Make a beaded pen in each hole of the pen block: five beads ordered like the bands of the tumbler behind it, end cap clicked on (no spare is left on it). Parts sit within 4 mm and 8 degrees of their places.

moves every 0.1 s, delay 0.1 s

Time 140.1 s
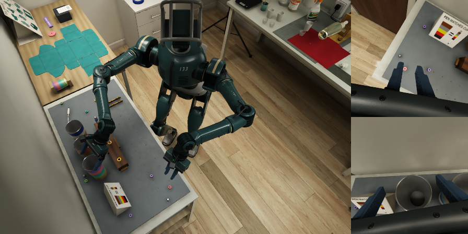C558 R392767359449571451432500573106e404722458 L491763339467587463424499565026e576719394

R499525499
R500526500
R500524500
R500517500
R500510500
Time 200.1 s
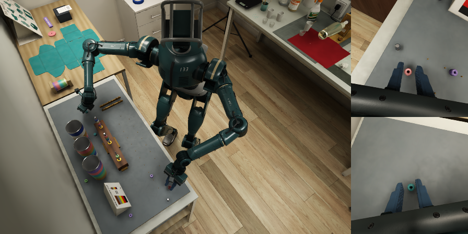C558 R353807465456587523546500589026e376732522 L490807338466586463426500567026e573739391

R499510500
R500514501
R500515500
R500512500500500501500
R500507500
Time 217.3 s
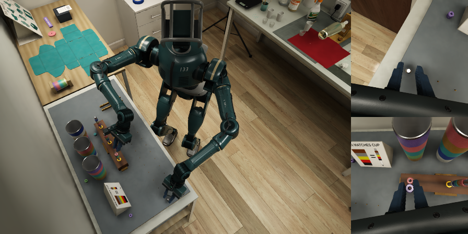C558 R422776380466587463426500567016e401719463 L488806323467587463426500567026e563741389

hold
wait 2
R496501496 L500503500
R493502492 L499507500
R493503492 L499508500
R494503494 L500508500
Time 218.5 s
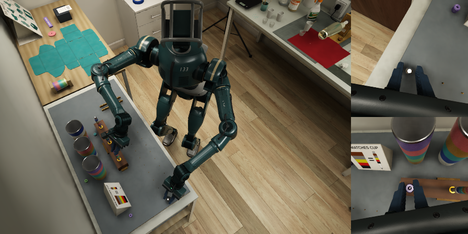C558 R418781377466587463426500567016e401722462 L488813323467587463426500567026e562745389

R500512500
R500508499e502501498 L500501500
R500504500
L500501500
R500500500
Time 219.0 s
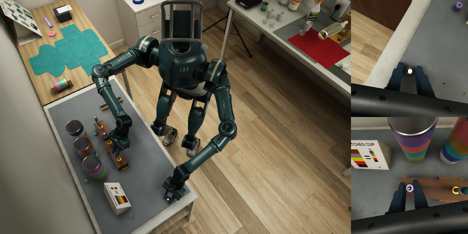C558 R418784377466587463426500567016e401723461 L488814323467587463426500567026e562745389

R500500499500500500510 L499500500500500500474
hold
L500500500
hold
hold
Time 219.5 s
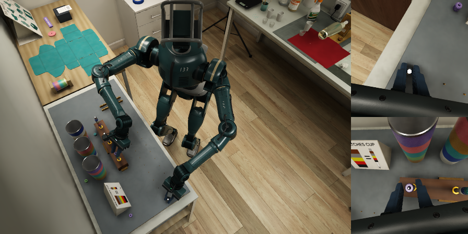C558 R418784376466587463426500567026e402723461 L488814323467586463426500567013e562745389

hold
R502498502 L496493504
R503496505 L490485510500501500500
R504492511 L479477520500504500500
R504490516 L470474528501506500500e493482498
R502488521500498500500 L464473532500508500500
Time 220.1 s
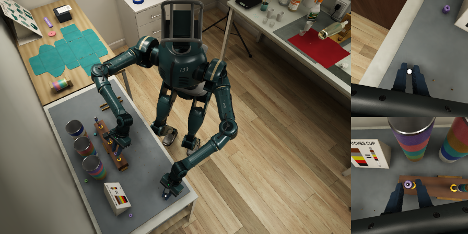C558 R420782380466586463425500567026e400721464 L481807329465586464428500570013e561740389

R499487525500496500500 L463475534500509499500
R495488526500495500500 L463477534501510500500
R491489527500495500500 L462477534501511500500
R489491527501495500500 L461478534500511500500
R488493526501495500500 L460478534500511500500
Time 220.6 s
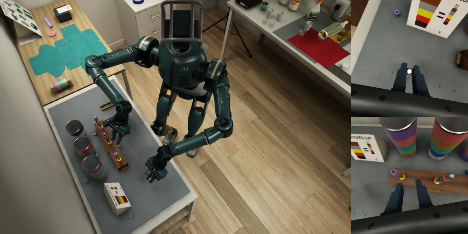C558 R418775394469586460420500561026e390717477 L461793348459587472442500582013e551733389

R487494526501494500500 L461479534500511500500
R486494526500494500500 L461480534500511500500
R486495526500495500500 L460480534500510501500
R487496524501496500500e489498530 L460481533500509501500
R489498520501497500500 L460482531500509500500
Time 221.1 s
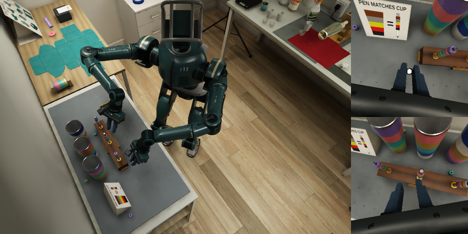C558 R411772408474586457415500552026e382717494 L438782367454587480460500592013e536729391

R491499516500498500500 L462485527500508500500
R494500511500498500500 L471490519500505500500
R497500506 L481495510500502500500
R499500502 L491498503
hold
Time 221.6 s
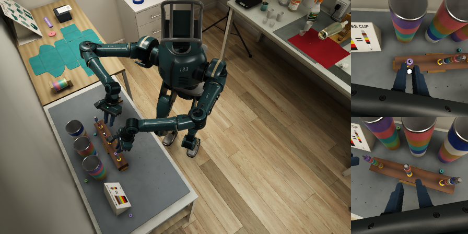C558 R407772415475586456413500549026e380718501 L423776377453587485469500595013e523728396

L500501500
hold
L499501499
L495501497
L492501496
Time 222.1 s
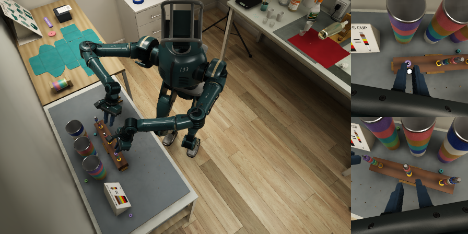C558 R407772415475586456413500549026e380718501 L422776377453587485469500595013e522728397

L491502497
L492503497
L496505498
L499507499
L500508500
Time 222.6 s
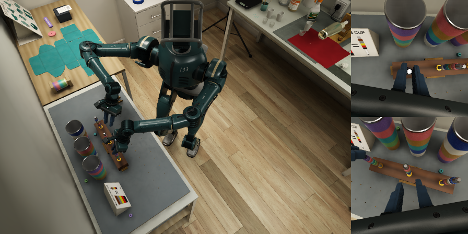C558 R407772415475586456413500549026e380718501 L418778376453587485469500595013e518730399

L500508501
L499508501
L500508500
L501512500
L501514500
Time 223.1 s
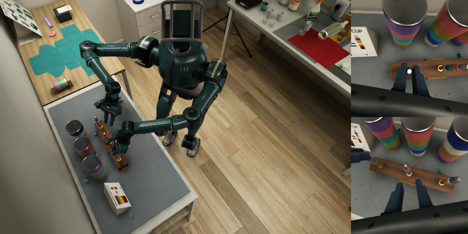C558 R407771415475586456413500549026e380718501 L418780376452586484469500595013e518731399

L501516500
L501518500
hold
hold
hold
